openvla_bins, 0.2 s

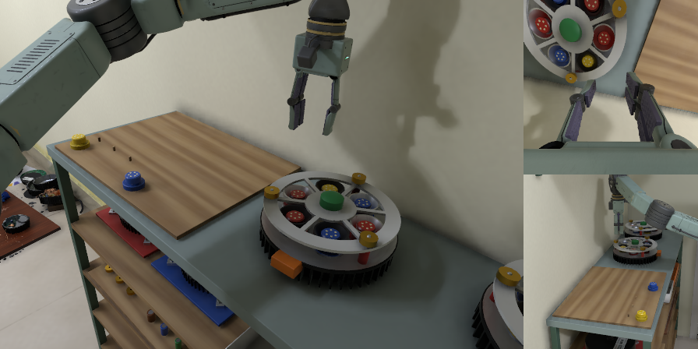R 93 -98 675, -7 86 50, -88 -29 38, 49. Base. Camera 433, 7 -86 -50

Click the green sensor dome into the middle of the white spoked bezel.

124 124 141 128 128 128 104 128 128 128
